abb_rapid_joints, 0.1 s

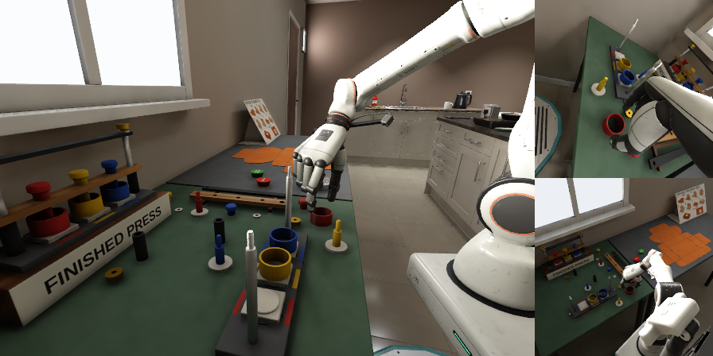R joints 48 -4 125 16 82 -137, 394 -174 62, 0 0 -100, 67 74 0, 43, tips 22 22 176, 21 111 178, 9 62 105, -14 57 94, -31 55 84. Torso joints 411. Base. Camera 509 453 337, 4 -94 -33, -100 -4 0
MoveAbsJ [47.9,-4.2,124.6,16.4,82.1,-137.5], vmax, fine, tool0;
g_MoveTo 43.3;
Set_thumb [21.7,21.7,176.5];
Set_index [21.2,111.0,178.0];
Set_middle [9.1,61.7,105.1];
Set_ring [-13.9,56.8,93.8];
Set_little [-30.6,55.1,84.2];
Set_torso [410.9];
Set_base [0.0,0.0,0.0];

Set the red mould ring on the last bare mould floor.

MoveAbsJ [47.8,-3.7,124.7,16.5,81.8,-138.1], vmax, fine, tool0;
g_MoveTo 43.6;
Set_thumb [21.6,21.6,176.5];
Set_index [21.2,111.6,178.0];
Set_middle [9.2,61.7,105.2];
Set_ring [-14.0,56.8,93.9];
Set_little [-30.3,55.3,84.0];
